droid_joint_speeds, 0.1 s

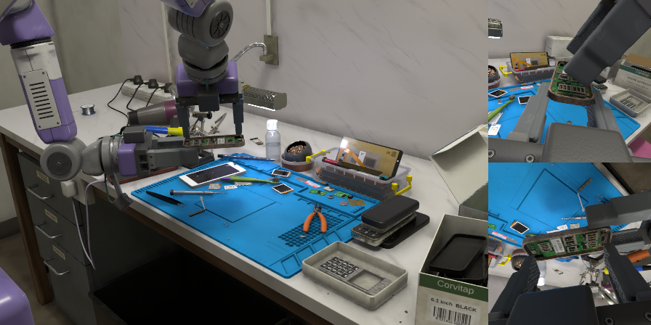R joints -25 49 -10 89 9 26 138, 565 51 180, 30 36 -88, -77 64 0, 78. L joints 9 62 -10 115 -54 -82 -7, 539 80 137, 77 -64 0, -64 -77 0, 47. Torso joints 206. Camera 28 -642 463, 61 70 -37, 74 -67 -5

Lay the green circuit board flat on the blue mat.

[0.02, 0.05, 0.02, 0.00, 0.01, -0.05, -0.02, 0.17, 0.00, 0.00, 0.00, 0.01, 0.00, 0.00, -0.01, 0.61, 0.000]
